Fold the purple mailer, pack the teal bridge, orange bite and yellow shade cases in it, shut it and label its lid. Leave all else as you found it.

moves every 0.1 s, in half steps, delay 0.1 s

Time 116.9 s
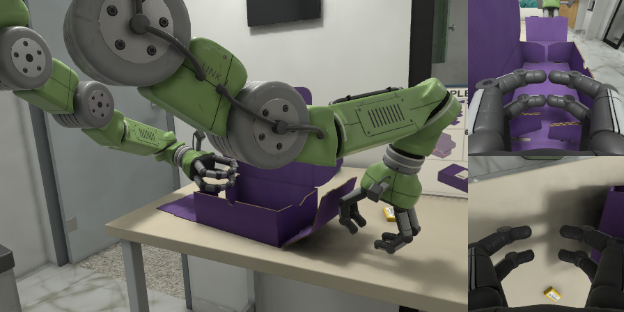C514 R555581409474594522429466562034t519475631i518525631m482525630r482475631e505518358 L495568467573526437435502424000t518509628i518494628m482494627r482508628e421516445

R450472544 Lt500488492i500517488m500516488r500483487
R447468544 Lt500493496i500511493m500511493r500488493
R450462541 Lt500497499i500506497m500505498r500494497
R452454538 Lt500502501i500499500m500499501r500500501
R456456536500500500500 Lt500504502i500496502m500496502r500504502
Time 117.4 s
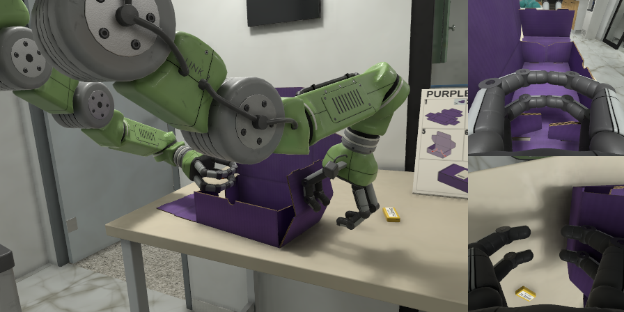C514 R542573421475594522429466562036t519474631i518526631m482526630r482474631e498517359 L495568467573526437435502424000t518507628i518496627m482495627r482506627e421516445

R460466535498500499500 Li500496502
R463476532497500497500 Li500498501r500502501
R463486532495500496500 Lt501493496i500509494m500508495r500491494
R467498530496500492500 Lt501487491i500518486m500517488r500482487
R474506525499500489500 Lt500486491i500520486m500518487r500480486
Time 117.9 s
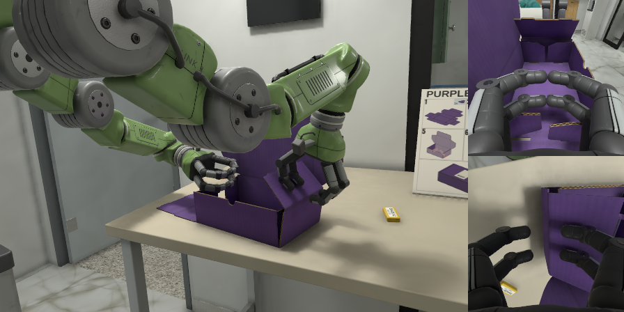C514 R532566430478596520428471563036t519474631i518526631m482526630r482474631e495514360 L495568467573526437435502424000t518508628i518495627m482495626r482507627e421516445

R477514518503500490500 Lt500491494i500514490m500514491r500485490
R484520513508500491500 Lt500495498i500509495m500508496r500491495
R492526506513500490500 Lt500499500i500503499m500502499r500497499
R497528503516500490500 Lt500504502i500496502m500496502r500503502
R500530500515500489500 Lt500504502m500496502r500504502
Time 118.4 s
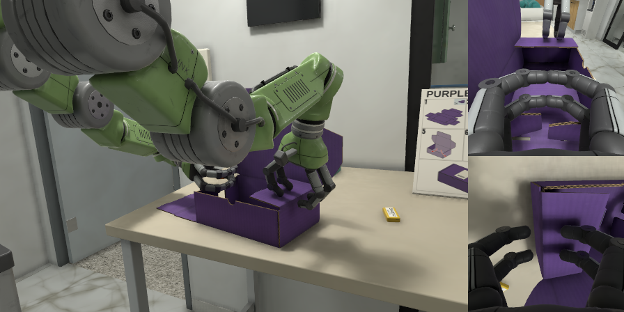C514 R528570434487596526425474561036t519474631i518526630m482526630r482474631e490517357 L495568467573526437435502424000t519507628i518495628m482495627r482506627e421516445

R501530498511500483500t500503500m500499500r500501500 Lt500503501m500496502
R498532499507502480500t500507500i500501501m500495500r500505500 Lt500497498i500504497m500504498r500496497
R497530500503504474500 Lt500490494i500514491m500513492r500486491
R497536497501506474500t500504500i500501502m500495500r500505500 Lt500485490i500521485m500520486r500479485
R497544495498506475500t500497500i500502504m500495500r500505500 Lt500488492i500517488m500517487r500482487
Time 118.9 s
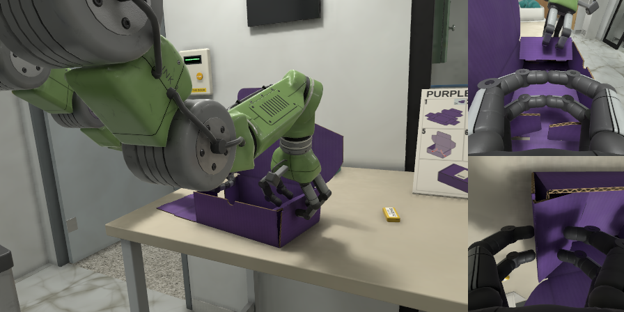C514 R528576435504594534422482560033t519480631i518529628m482522630r482478631e485521350 L495568467573526437435502424000t519507627i518496627m482495626r482506627e421515445

R500532497499506476500i500501501m500500501r500505500 Lt500493496i500511493m500512493r500488493
R498524496502504478500m500499500r500505500 Lt500498499i500506497m500506497r500494497
R498516496502504486500m500500499r500505500 Lt500502501i500499500m500500501r500500501
R498508496501502493500i500501500m500499499r500505500 Lt500504502i500496502m500496502r500503502
Rm500499500r500505500 Lr500503502
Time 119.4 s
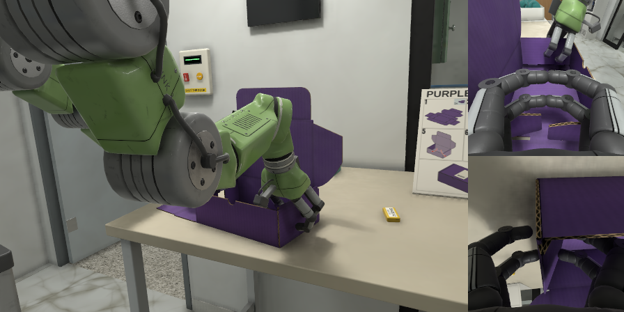C514 R527582435521592533423495564038t519477631i518531630m482524631r482485631e481524345 L495568467573526437435502424000t519508628i518495627m482494628r482507628e421516445

Rt500504498i500493498m500493497r500506497 Li500498501m500498501r500502500
Rt500511495i500483494m500483493r500515491 Lt500494496i500509494m500507495r500492494
R501502498t500516491i500474488m500475486r500522484 Lt500487492i500518487m500516488r500483487
Rt500514493i500476488m500475486r500523484 L488508498t499486491i500520486m500518486r500481486
Rt500507497i500482491m500479487 L479506503t499490494i500514490m500513490r500486490
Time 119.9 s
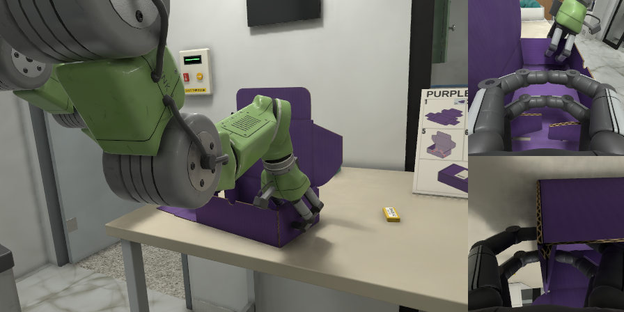C514 R528583434522592533423495564017t519487626i518520627m482517629r482488629e481524344 L495568467573526437434502424000t519507627i518496627m482495626r482506627e421516445

Ri500489496m500484490 L480488502t500495498i500509495m500508495r500491495
Ri500490496m500484490r500520487 L490462497498502496500t501500500i500503498m500502499r500497499
Rr500518488 L512450486520508483500t500504502i500496502m500496502r500504502
L533456467547520466500t500504502m500495503
Rm500483489r500518487 L549466457561526455500
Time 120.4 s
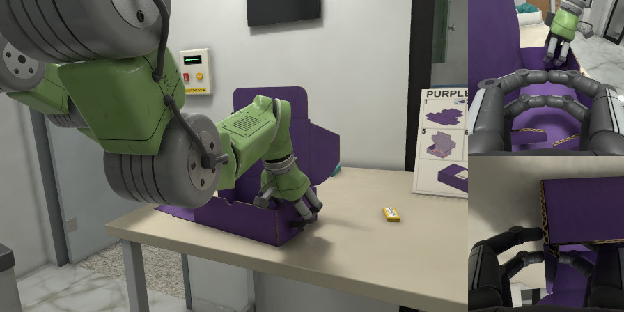C514 R527583435522592533423495564010t519490625i518516626m482515628r482491628e481524344 L494561467573527437432515428000t519509629i518494628m482493627r482508628e419515442

L554474457567528452500t500497499i500504498m500504498r500496498
L555482460568528453500t500490493i500514490m500515490r500486491
L556484464568528453500t500485490i500521485m500522484r500479485
L558488465565528453500t500488492i500517488m500518488r500483488
L558490465565526453500t500493496i500511492m500512493r500489493
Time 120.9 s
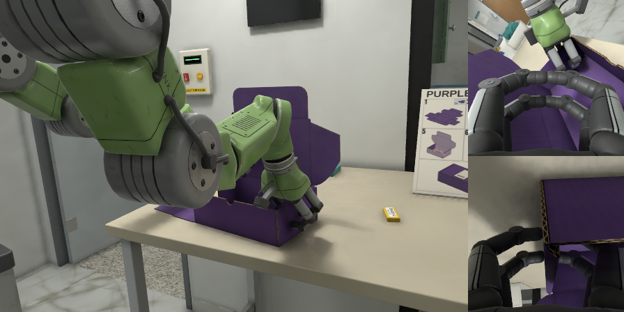C514 R528583434522592533423495564010t519490625i518516626m482515628r482491628e481524344 L509555456569536437439576477000t519506627i518496627m482495626r482506626e422518434

L559492464568526453500t500498499i500506497m500506497r500494498
L559494464568526453500t500502501i500499500m500499500r500500501
L559498464560524459500t500504502i500496502m500496502r500504502
L558506465548518467500r500504502
L558512468531510479500i500498501m500499501r500502501
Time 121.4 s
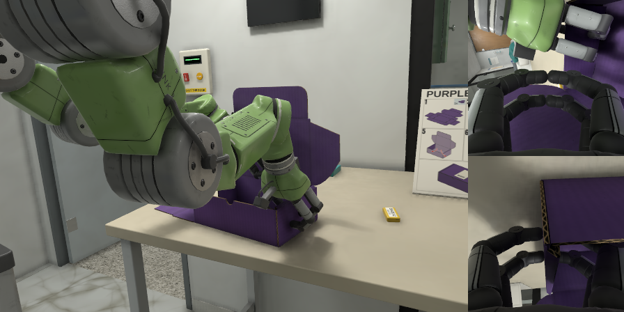C514 R528583434522592533423495564010t519490625i518516626m482515628r482491628e481524344 L526554447571543444477589540000t519509629i518494628m482492628r482508628e426521429

L558516468t500494496i500509494m500510494r500491494
L554518467t500487491i500518487m500518487r500482487
L545516465t500486490i500520485m500519485r500480485
L527510473500498500500t500491494i500514490m500514490r500486490
Lt500495498i500509495m500509495r500491495
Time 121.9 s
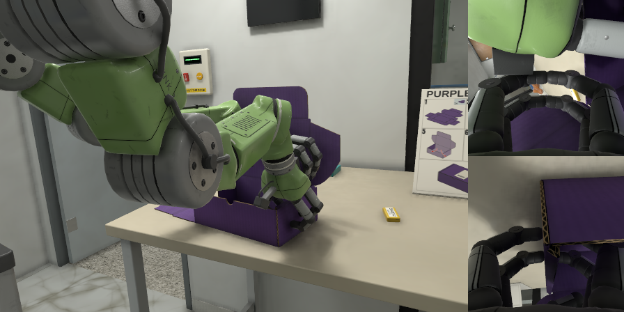C514 R528583434522592533423495564010t519490625i518516626m482515628r482491628e481524344 L541558438572543445485586548000t519506627i518496627m482495627r482506626e433521428

L498500499t500499500i500503499m500503499r500497499
Lt500504502i500496502m500496502r500504502
Lt500504502i500496502r500504502
hold
Lt500497499i500504498m500505498r500496498
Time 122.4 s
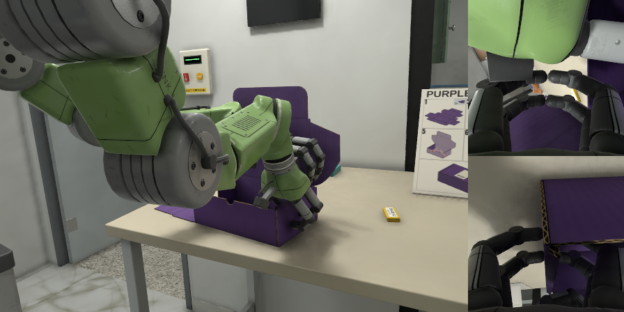C514 R528583434522592533423495564010t519490625i518516626m482515628r482491628e481524344 L541559437572543446484586548001t519510629i518493628m482492628r482509628e433522427

R498500496 Lt500490494i500514491m500514491r500486491
Lt500485490i500521484m500521485r500479485
Lt500488492i500517487m500517487r500482487
Lt500493496i500511493m500511493r500488493
Lt499498499i500506497m500506497r500494497
Rt500502499i500493497m500485490r500516489e500486503 L498502499t499502501i500499500m500500501r500500501e505486504
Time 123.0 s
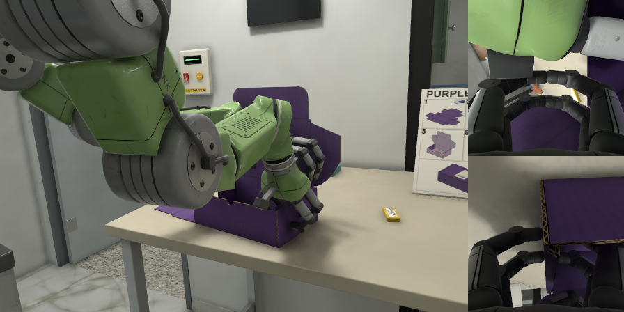C514 R528583434522592533423495564010t519490625i518516626m482515628r482491628e481524344 L541559437572543446484586548000t519506627i518496627m482495627r482506627e433522427

Rt499500500i500495498m500487491r500514491 L498510499t500504502i500496502m500496502r500504502
R498500499t500499501i500497499m500488493 L498516499r500504502
R498506499i500498499m500489493r500513492 L497522497i500498501r500502501
R498508499t500499501r500512493 L497522497t500497498i500507496m500507496r500493496
R498512499i500499500m500490494 L497530497t500494496i500514491m500514491r500486491
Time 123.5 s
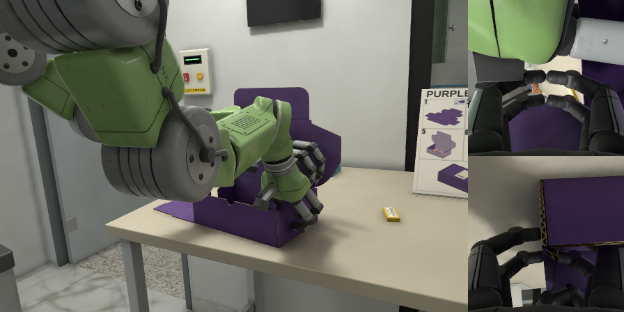C514 R528584434522592533423495564011t519489626i518516626m482515628r482490628e481522344 L541561437572543446484586548000t519506627i518492629m482491629r482509629e434520428

R498518499r500511493 L498534496r500486492
R497520500i500498499m500492496 L497540495t500501501i500508496m500506497r500494498
R497520500t500499500m500494497r500510495 L498544493t500506503i500503500m500499501r500501501
L498542493t500508504i500502501m500498502r500502502
hold
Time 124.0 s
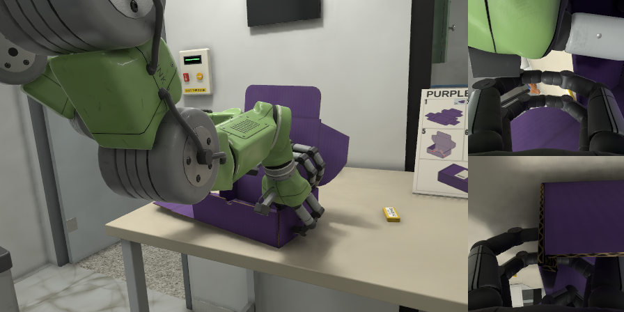C514 R528586434522591534423495564010t518488626i518514625m482512626r482490627e481523344 L542563438572545447483585549000t519501626i518489629m482494628r482507628e435519429

Lt500509504
Rm500495498 Lt500510504m500501500
L496536492r500499500
Lm500502500
R503504503500500500500 L505504504500500500500r500498500
hold
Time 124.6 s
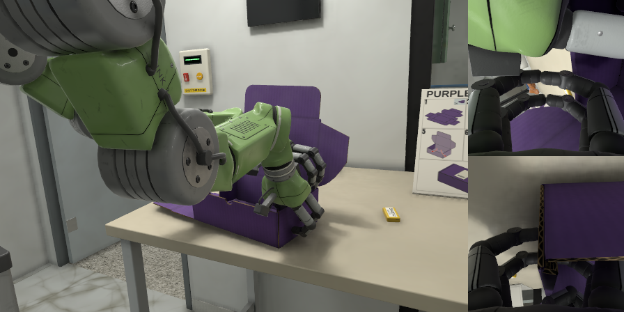C514 R528586434522591534423495564010t518488626i518514625m482513626r482491627e481523344 L541564438572546448482585550000t519500626i518488629m482493629r482508629e435520429

Lt500508503m500502499
hold
Lm500502499r500498499
L498512496
R499510504496500502500i500501500 L496532492497502495500t500505503i500502499
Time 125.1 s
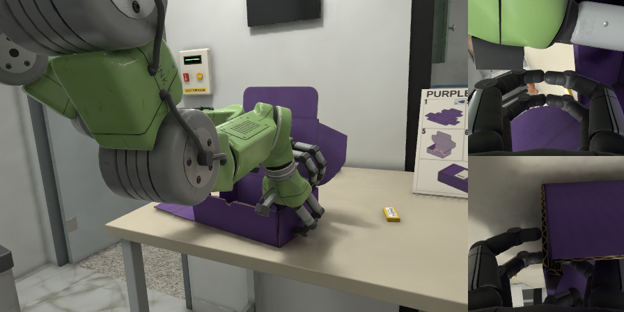C514 R528586434523591534423495564010t518488626i518514625m482513626r482492627e481523344 L542563439572547448481585550000t519505626i518491630m482494630r482507629e435519429

R496516505495498503500i500501500 L496552486494504492500m500502499
R495518506i500501500 L495556488494504495500
Ri500499500
Ri500499500 L492546488m500503499
Lt500512509i500509496m500505498r500497499
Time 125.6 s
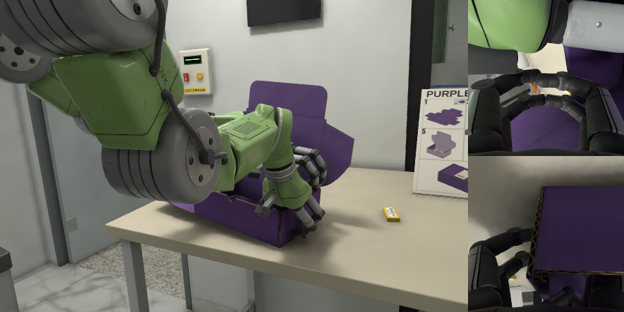C514 R528587434522592533424495564011t518488626i518514625m482511625r482489627e481523345 L543565439572544447485586549000t518496619i518488631m482493630r482506629e437519430

R498508506 L490538487t500508508i500515492m500511494r500491495
R498496506t500498501i500502501m500499500r500507497 L490520487t500504506i500523485m500518488r500484489
R498482506t500495503i500504503m500505503r500498501 L489496488t500500504i500527480m500523483r500479484
R498480506t500492504i500507505m500509505r500491503 L491472489t500499504i500526480
Rm500510505r500489503 L490454497r500479485
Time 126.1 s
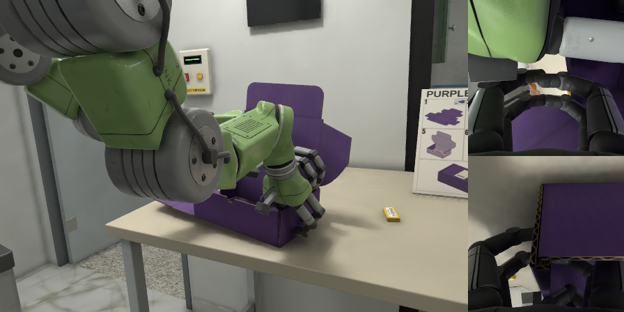C514 R528585435521592533423495564015t518485628i518516627m482513627r482488628e481523345 L542564438571544446484586549000t518498619i518493631m482495629r482505629e435520429

Rr500491502 L465454523t500502505i500517485m500515488r500485489
Rt500498501m500503501 L436470548t500511509i500502494m500501497r500499498
Rr500499500 L422482562502498507500t500518509i500491498m500489501r500511501
R499500502 L418488564507498516500t500517509i500489499m500487502r500513502
L416490560512496523500t500514508i500491499
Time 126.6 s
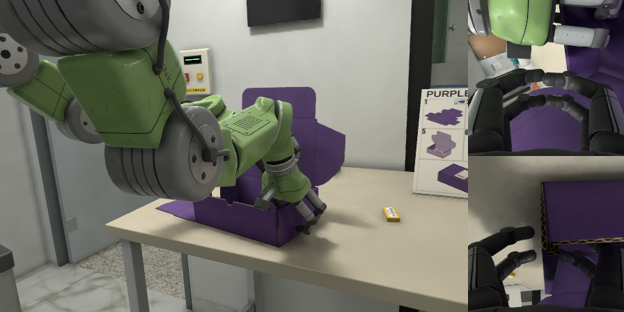C514 R528584434521592532423495564026t518479631i518521630m482521631r482479631e481523345 L528555449571546447481585549003t518509626i518490630m482491629r482509629e428520429

R498494499t500503500i500498500m500497500r500502500 L415494554512496526500t500506502
R500460500493500505500t500506500i500495500m500495500r500505500 L412498552512496526500t500503501
R500424506487502510500m500495500 L412500552514496527500
R495412522483502511500i500495500m500495500r500505500 L411504550512496529500
R485424540480500512500t500502500i500495500m500495500r500505500 L411504550512496529500
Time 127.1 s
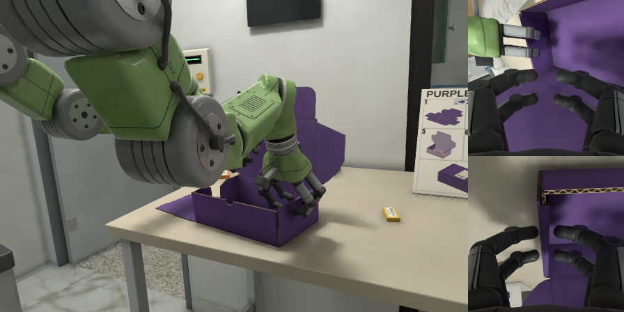C514 R528574436517595527424496565017t518484631i518517630m482517631r482483631e483520348 L505555464560567457460572557020t518518630i518482631m482482631r482518630e421518429

R470460561480500512500t500497500i500495500m500495500r500505500 L412504552514494527500
R457500573481500513500t500497500i500495500m500495500r500505500 L412504552514494527500
R459540562481500513500i500495500m500495500r500505500 L412506552514496527500
R468570541483500511500i500495500m500495500r500505500 L414512556512496529500
R480588520484500513500i500495500m500495500r500505500 L418520557512496529500
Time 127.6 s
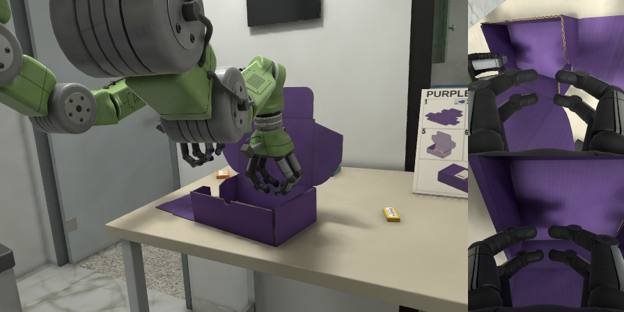C514 R519573451506599509424499565012t518482631i518510630m482510631r482490631e490513371 L481557478544584469442553562020t518518630i518482631m482482631r482518630e417516430

R491592508484500513500i500495500m500495500r500505500 L424526559514496527500
R497574500491500508500t500505499i500498499m500497498r500503498 L430534561514494527500
R501550498t500511496i500491494m500490493r500510493 L436544561514494527500
R501538496t500506500i500499500m500498499r500503499 L441556558510496522500
R500534494t500505501m500498501r500502501 L448566550508498515500
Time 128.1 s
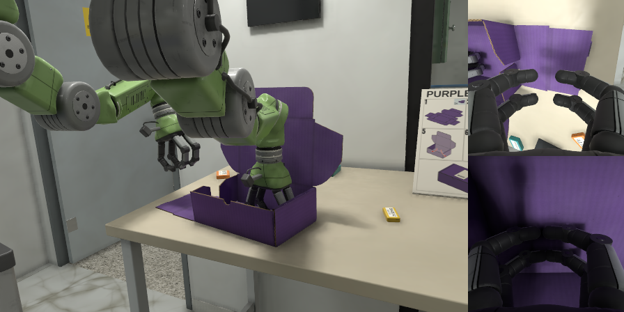C514 R517591454499600499424500565000t518489629i518503628m482506629r482494629e493514382 L461567495524595480429531563020t518518630i518482631m482482631r482518630e416515436

R499534492t500503502 L466582534506498508500
L487592518
Rt500503502 L498566509
Rt500503502i500501502
L503506503
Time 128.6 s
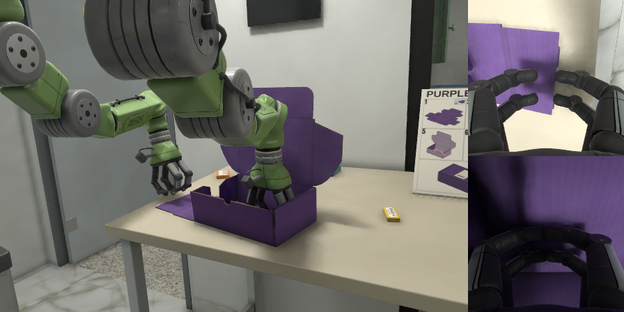C514 R517591454500600501424500565000t518491629i518503628m482506629r482494629e494514382 L454585501520596483427526563020t518518630i518482631m482482631r482518630e416519440

Rm500501502
Rt500503502
L505510507
Rm500501502r500498502 L505520512500500503500
Rt500502500i500495498m500494498r500505498 L505526512
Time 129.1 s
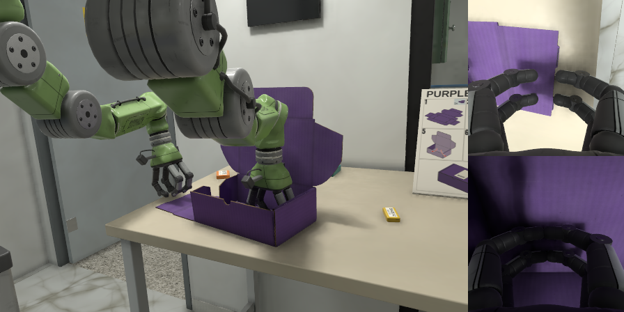C514 R517591454500600501424500565000t518492629i518504628m482507629r482495629e494514382 L455587502520597483427526564020t518518630i518482631m482482631r482518630e416520440

Rt500508495i500486491m500485491r500514491 L507524511503498503500
Rt500514492i500479485m500478485r500521485 L510516503
Ri500480486m500479486 L516508493
Rt500513493 L520506485497500500500t500500501
L520506483
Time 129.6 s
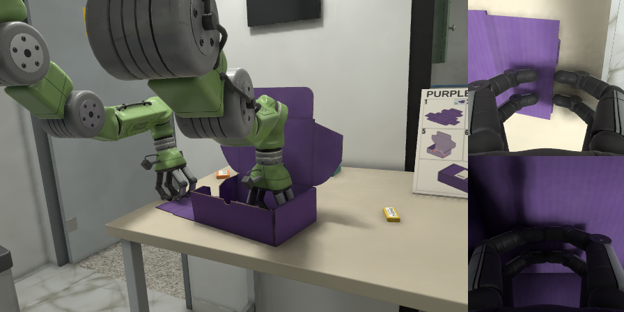C514 R517592454500600501424500565000t518492627i518503627m482506627r482495627e494514382 L457590502518597485426523563020t518518630i518482631m482482631r482518630e418520441

Rt500501504i500501504m500499504r500501504 L516508487
Rm500498504 L512508489498500499500t500496500r500497500
Rm500498503r500501503 L511500491t500496499i500503499m500503499r500497499
Rt500502502 L509490492t500493498i500506497m500506497r500493497
L509482492t500490496i500509496m500509496r500489495
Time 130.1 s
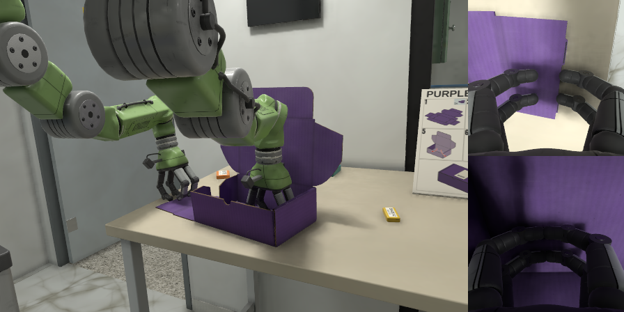C514 R517591454500600501424500565000t518492628i518503628m482505629r482495629e494514382 L458589501517597485426523564024t518524632i518483631m482483630r482523632e418520441

L511478491t500490495r500488494
Rt500502500i500495498m500494498r500505498 L516476487492500504500m500504499r500489495
Rt500508496i500487492m500486492r500514492 L521476484484500510500t500493497i500499500m500499500r500492496
Rt500513492i500480485m500479485r500521485 L528474479487500510500t500495499i500497501m500497501r500495499
L533474473495500503500t500497500i500496502m500496502r500497501
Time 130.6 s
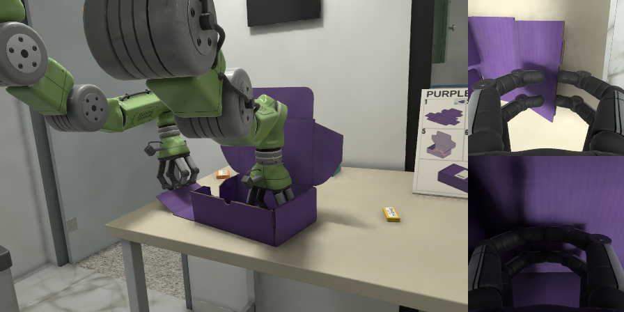C514 R517591454500600501424500565000t518492628i518503627m482505628r482494628e494514382 L459581500513597480425523562014t518520630i518490627m482490627r482519628e420517443

L541476467505500497500i500496502m500496502r500498501
L546482460514500493500t500498500
L549502457514502499500t500497500i500497501m500497501r500498501
L548522462511502509500t500497501i500501500m500501500r500497501
L528536479511500515500t500497502i500505498m500505498r500495501
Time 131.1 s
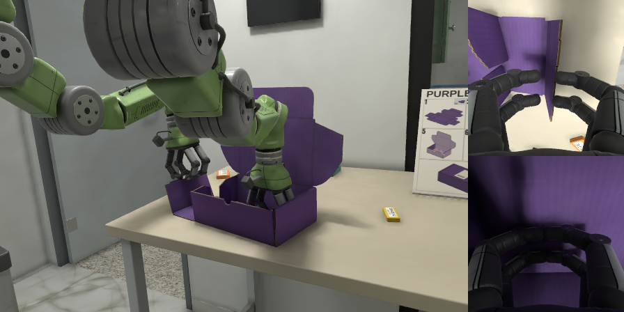C514 R517591454500600501424499565000t518492627i518503627m482505628r482494627e494514382 L468573493512599491425515565014t518516625i518485629m482485629r482515626e420517435

L506544500511500517500t500499504i500507497m500506497
L496542507508500515500i500506497m500506497r500500505
L498538506505500509500t500504509i500505498m500505498r500502507
L500536503502500507500t500504510i500505499m500505499r500502508
Lt500504510i500506498m500506498r500502508
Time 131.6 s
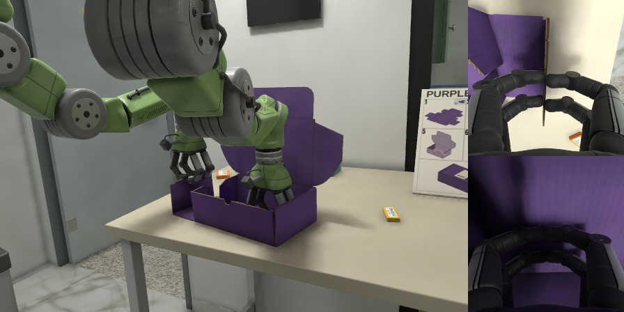C514 R517591454500600501424499565000t518493627i518503627m482505628r482494628e494514383 L468575492501600501424500565000t518506619i518491627m482490627r482506619e422519432

Lt500503509i500507497m500507497r500501507
hold
Lt500502508i500509496m500509496r500499506
hold
Li500510495m500510495r500498505
hold
Lt500501508i500512494m500512494r500497505
Lt500500507i500512493m500512493r500496504
L505506507499500502500
Lt500499507i500514492m500514492r500495503
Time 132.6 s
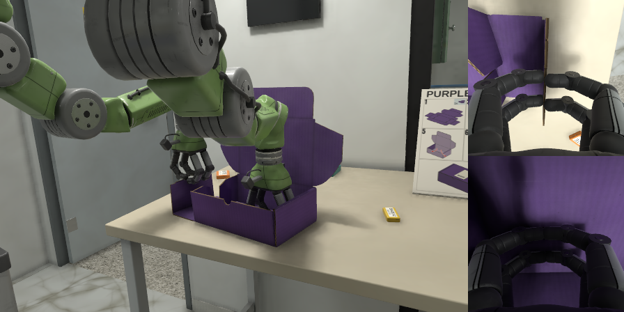C514 R517591454500600501424499565000t518493627i518503627m482505628r482494628e494514383 L468575492501600501425499566000t518506620i518491628m482491628r482506620e423519432

Lt500496504i500516490m500516490r500491500
Lt500495501i500516490m500516490r500490497
hold
Lt500494500i500517488m500517488r500489496
Ri500481486m500480486 L505504504i500518487m500518487r500488495
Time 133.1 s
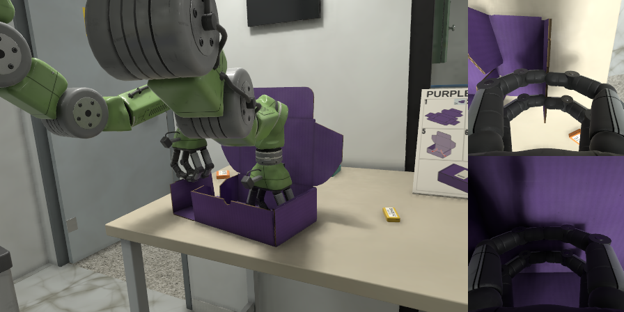C514 R517591454500600501424499565000t518493627i518503627m482505628r482494628e494514382 L469574493500600502425499566000t518506623i518493629m482493629r482505624e423518432

Rt500512493r500520486
Rt500511493i500482486m500481486 L503508503500500500500t500490496i500519486m500519487r500484491
Rr500519486 Lt500489495i500517488m500517488r500483490
Rt500510493i500483487m500482486 L503502503t500490495i500516488m500516488r500484490
Lr500484489
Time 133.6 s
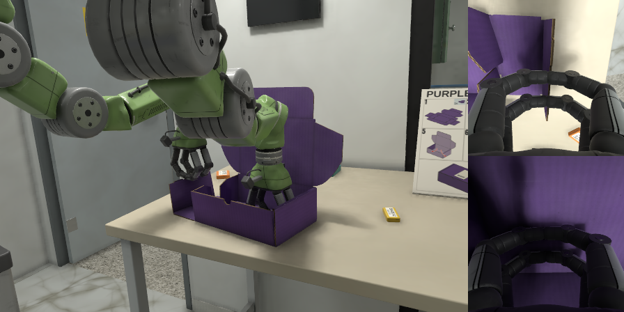C514 R517591454500600501424499565000t518493627i518503627m482505628r482494627e494514382 L469573493500600502425499566000t518506626i518496627m482496627r482506626e423518432

Rt500509493i500484487m500483486r500518487 Lt500491494i500516487
Rm500483487 Lr500485489
Rt500508494i500485488r500517488 Lt500492494i500515487m500515488r500486489
Rm500484488 Lt500493494i500514487
Rt500509495m500483488 L501510498t500495494i500512488m500512488r500488490
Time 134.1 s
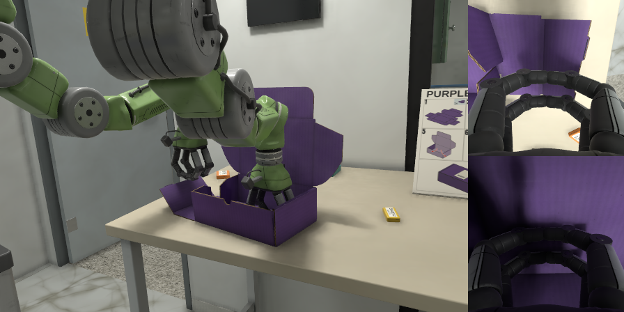C514 R517592454500600501424499565000t518492626i518503626m482505626r482494626e494514382 L469573494500600502425499566000t518506626i518496627m482496627r482506626e423518432

Ri500484489r500518489 L500534494499498502500t500502498i500502495m500502495r500498496
Rt500510495i500483489m500482488r500519489 L499544492497498500500t500513503i500486502m500487502r500511502
Rt500511495 L501526496t500518506i500479506m500480505r500519506
Ri500482489m500481488r500520489 Li500480506
Lt500507502i500489503m500489503r500510503
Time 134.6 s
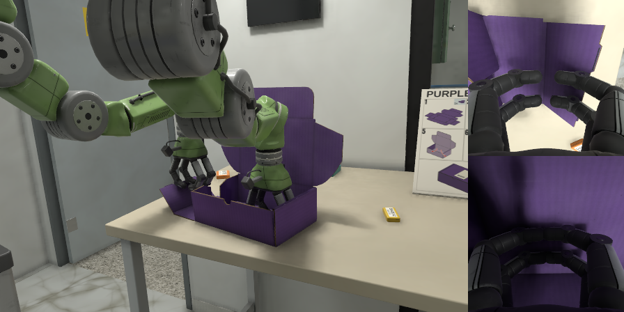C514 R517592454500600501424499565000t518492626i518503626m482505626r482494626e494514382 L468579492500600500424500565021t519520629i518483629m482483629r482517629e422520431

Rt500512495 Lt500500501i500497501m500497501r500502501
Ri500481488r500520488 L502502501t500497500i500501500m500501500r500498500
Rm500480487 Li500502500m500502500
Rr500520488 Lt500497500i500503500m500503500r500497500
Rt500512494i500480488m500479487r500521488 L497494503495500496500
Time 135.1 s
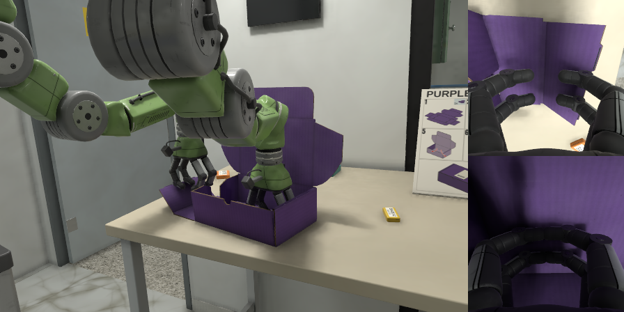C514 R517592454500600501424499565000t518493626i518503626m482505627r482494626e494514382 L468579492500600500424500565028t519522630i518478631m482478630r482522630e422520431

L487474512486500486500t500498500i500502500
L473470527480500478500m500501500r500499500
Ri500480487 L455496541480500478500i500501500m500501500r500499500
Rr500521487 L447530547484500482500t500499500i500501500m500501500
L450552547491500489500i500501500r500499500
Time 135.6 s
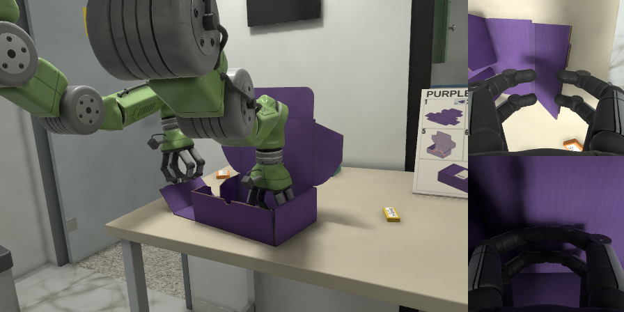C514 R517592454500600501424499565000t518493627i518503627m482505627r482494627e494514382 L461577498515598487426520564023t519519630i518480631m482480630r482520630e419517437

L462552536t500499500i500502499m500501500r500499500
L482530519i500501500
Lm500502500
hold
hold
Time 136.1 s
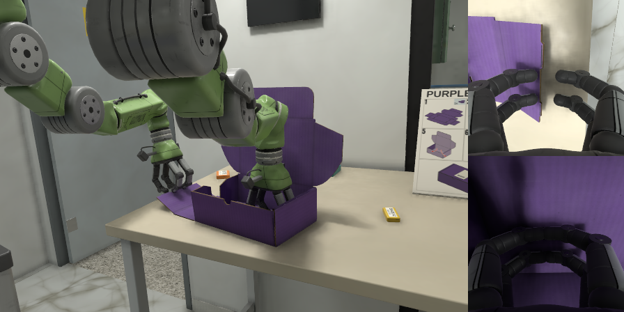C514 R517592454500600501424499565000t518493627i518503627m482505627r482494627e494514382 L454585504518597484427525563021t519519630i518482631m482481630r482519630e417518443

hold
hold
L504504501
L506504502
hold
hold
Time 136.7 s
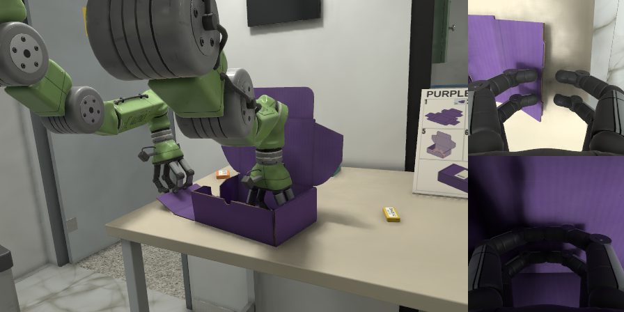C514 R517592454500600501424499565000t518493627i518503627m482505627r482494627e494514382 L455585505518597484426524563021t519518630i518482631m482482630r482519630e417518443

hold
L506514500m500499500
L508526499500502500500
L510530501
L510528498502502501500
L512518492
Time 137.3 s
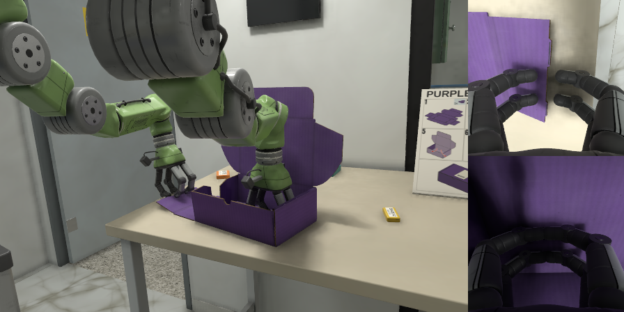C514 R517592454500600501424499565000t518493627i518503627m482505627r482494627e494514382 L456589504518597484427524564021t519518630i518482631m482482630r482519630e418518443

L517510486500500500500t500500501r500500501
L521510481
L521510481
L517510486t500498501r500498501
L513510488t500496499i500503499m500502499r500496499
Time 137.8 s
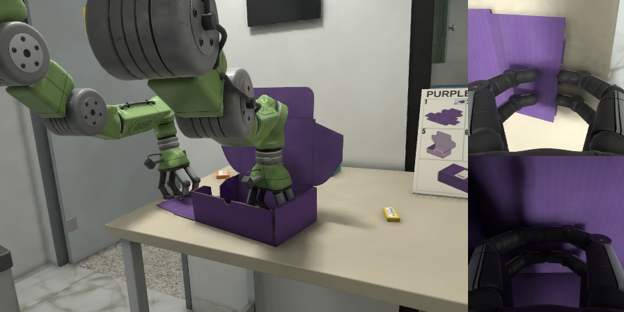C514 R517591454500600501424499565000t518493627i518503627m482505627r482494627e494514382 L459590503517597486427522565023t519521631i518482631m482482630r482521631e419519442

L512502489t500493498i500507497m500506498r500492497
L511490491t500490496i500510495m500510495r500487494
L512482492t500488495i500511495m500511495r500484493
L515478489497500500500i500506497m500507497r500486495
L518478484491500505500t500494498i500501500m500501500r500491497
